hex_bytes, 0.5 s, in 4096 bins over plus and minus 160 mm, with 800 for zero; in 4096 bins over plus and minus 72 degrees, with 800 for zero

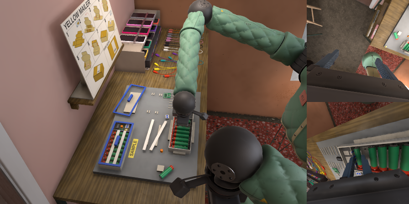R 121 817 792, 8 89 45, -15 46 -88, 21. L 121 540 246, 0 100 0, 4 0 100, 110. Camera 865, -1 67 74, 100 2 0

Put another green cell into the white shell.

7FF78E71F800800800CF2800800800800800800000
